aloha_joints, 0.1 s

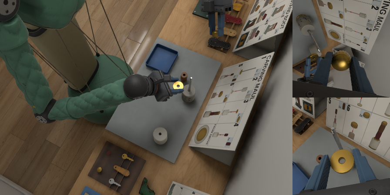R joints 5 20 -13 128 -139 76 -16, 654 -116 209, 53 57 -63, 73 -68 0, 41. L joints 46 44 -47 122 -115 68 124, 715 79 352, 37 -60 -71, 75 -25 61, 31. Torso joints 858. Camera 808 -527 1213, -23 29 -93, 89 45 -8
[0.800, 0.767, -0.812, 2.137, -2.010, 1.183, 2.168, 0.28, 0.091, 0.349, -0.231, 2.229, -2.425, 1.333, -0.282, 0.37, 0.858]

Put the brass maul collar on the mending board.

[0.801, 0.766, -0.812, 2.135, -2.008, 1.182, 2.166, 0.00, 0.007, 0.356, -0.224, 2.185, -2.439, 1.230, -0.341, 0.28, 0.857]
